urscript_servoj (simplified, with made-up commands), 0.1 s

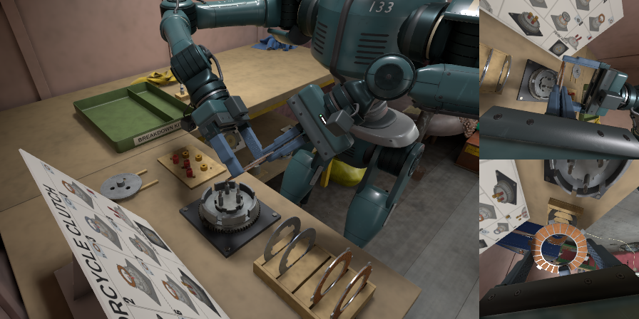R joints 90 29 -95 94 -62 42 -68, 476 57 186, 0 76 -65, -87 -32 -38, 99. L joints 91 58 -91 129 -112 46 -89, 453 89 213, 49 -56 -66, 0 -76 65, 2. Torso joints 394. Base. Camera 784 379 515, -54 -61 -58, -74 67 -1
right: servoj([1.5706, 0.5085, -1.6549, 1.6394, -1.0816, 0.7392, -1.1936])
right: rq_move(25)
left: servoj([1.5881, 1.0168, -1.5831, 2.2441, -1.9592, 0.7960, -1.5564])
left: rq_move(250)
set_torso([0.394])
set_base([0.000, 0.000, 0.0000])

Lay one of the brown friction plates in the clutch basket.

right: servoj([1.5701, 0.5094, -1.6539, 1.6401, -1.0805, 0.7400, -1.1953])
right: rq_move(38)
left: rq_move(216)
